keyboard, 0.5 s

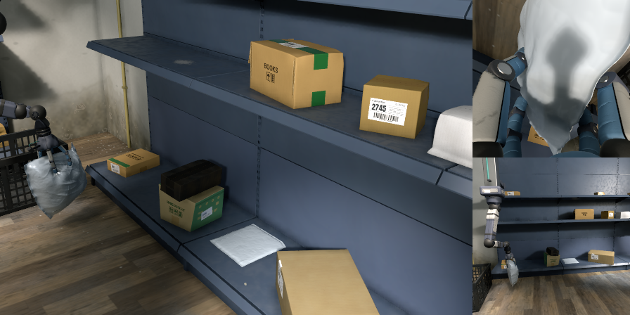R -817 910 2117, 18 98 -3, -29 8 95, 77, tips 0 -43 155, 38 25 151, 6 50 155, -63 -1 152. Base. Camera 1217, 0 38 93, 100 -1 0

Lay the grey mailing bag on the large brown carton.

> d84 r48 s42 k2 e1 l13 x16 thumb 0 2 -1 index -1 1 0 middle 0 1 0
